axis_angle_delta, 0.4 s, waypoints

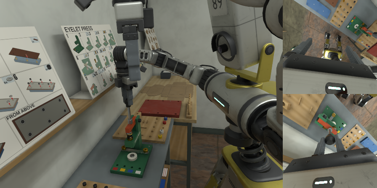R 425 -202 1124, 0 -1 -100, -54 84 0, 31. L 376 147 1347, 0 0 -100, 0 -100 0, 110. Base. Camera 370 530 1429, -1 -94 -35, -100 4 -8

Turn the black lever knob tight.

right position: 0.0 0.0 0.0; rotation: 0.01 0.00 -1.00 32.8; gripper: 2.5
left position: 0.0 0.0 0.0
base: 0.0 0.0 0.0
